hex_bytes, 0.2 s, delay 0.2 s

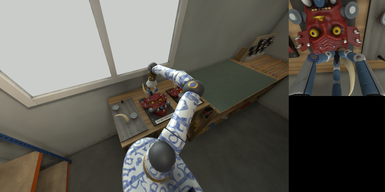R 59 607 622, -1 100 0, -99 -1 16, 11, tips 0 -14 146, 12 7 146, -12 6 146. Base. Camera 1612, 0 72 69, 100 0 0

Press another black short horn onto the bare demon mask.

7FC7F8870800800800FFF800800800800800800800800800800800800
